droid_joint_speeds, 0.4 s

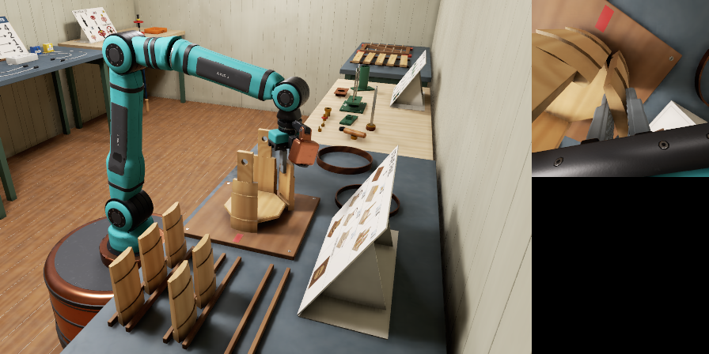R joints -1 3 98 0 79 40, 688 16 945, 0 0 -100, 62 78 0, 16. Base. Camera 1103 -1052 1489, -37 81 -45, 91 42 2

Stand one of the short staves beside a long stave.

[0.03, -0.03, 0.03, 0.00, 0.00, -0.03, 1.00, 0.000, 0.000, 0.000]
